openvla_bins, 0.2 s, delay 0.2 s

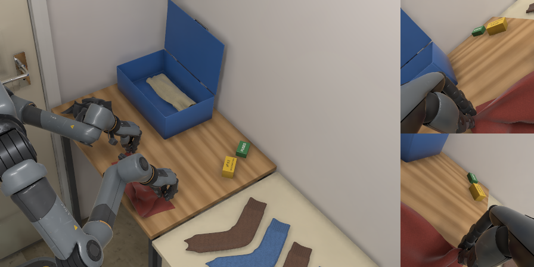R -122 191 1759, -5 71 70, 85 -34 41, 0, tips 16 36 124, 24 50 125, 6 51 126, -13 47 121. L -242 54 1888, -6 71 70, -81 37 -45, 0, tips 15 -40 124, 24 -52 125, 6 -50 124, -13 -47 121. Base. Camera 2242, 7 -71 -70

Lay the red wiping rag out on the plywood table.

130 131 132 128 128 128 0 128 128 128 128 128 128 128 128 128 128 128 128 130 131 132 128 128 129 0 128 128 128 128 128 128 128 128 128 128 128 128 128 128 128
